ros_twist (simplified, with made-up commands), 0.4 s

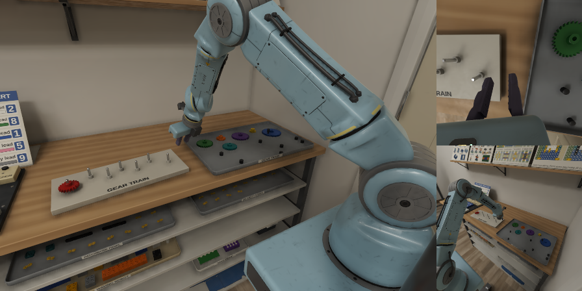R 662 161 91, 42 13 -90, 30 -95 0, 28. Camera -67 413 455, 79 -42 -45, -47 -88 1

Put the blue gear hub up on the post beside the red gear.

twist: {linear: {x: 0.022, y: -0.284, z: -0.001}, angular: {x: 0.01, y: 0.03, z: -0.58}}
gripper: {position: 0.028}
